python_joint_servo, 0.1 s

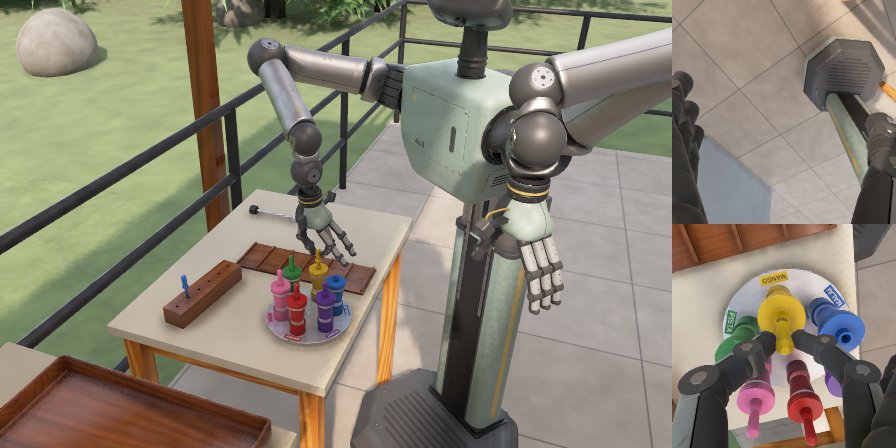R joints 107 31 -121 126 -64 6 61, 372 -135 168, -12 1 -99, -50 86 7, 9, tips 0 -14 145, 23 89 139, 0 13 147, -23 91 138. L joints 15 137 -6 125 -70 43 -146, 337 448 437, 0 0 -100, 0 -100 0, 126, tips 0 76 145, 23 -74 147, 0 -74 147, -23 -74 147. Torso joints 790. Base. Camera 974 967 974, -44 -74 -50, -86 50 1
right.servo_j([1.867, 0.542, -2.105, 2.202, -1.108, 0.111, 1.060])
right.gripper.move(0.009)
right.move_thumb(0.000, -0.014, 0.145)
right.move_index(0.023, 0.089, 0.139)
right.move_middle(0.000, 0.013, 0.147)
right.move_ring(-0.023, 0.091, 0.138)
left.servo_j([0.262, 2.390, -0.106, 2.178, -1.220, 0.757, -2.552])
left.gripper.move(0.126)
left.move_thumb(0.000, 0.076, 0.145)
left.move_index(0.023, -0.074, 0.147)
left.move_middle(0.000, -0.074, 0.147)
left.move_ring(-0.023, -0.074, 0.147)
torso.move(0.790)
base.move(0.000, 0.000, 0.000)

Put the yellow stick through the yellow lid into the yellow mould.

right.servo_j([1.831, 0.535, -2.121, 2.185, -1.094, 0.072, 1.047])
right.gripper.move(0.000)
right.move_thumb(0.000, -0.010, 0.144)
right.move_index(0.023, 0.090, 0.139)
right.move_middle(0.000, 0.006, 0.145)
right.move_ring(-0.023, 0.095, 0.135)
left.servo_j([0.263, 2.390, -0.107, 2.179, -1.220, 0.757, -2.552])
